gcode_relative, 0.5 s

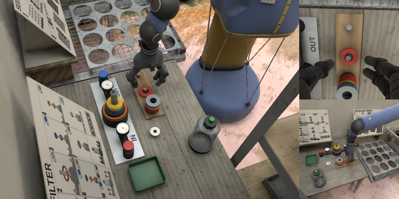R 553 -641 81, -1 0 -100, -25 97 1, 66, tips 0 -45 177, 15 43 178, -15 43 178. Base. Camera 1248 -737 981, -56 9 -82, 7 100 7

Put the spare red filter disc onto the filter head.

G91 G1 X-0.5 Y0.6 Z-42.0 A-0.2 B-0.1 C0.0 S65.9
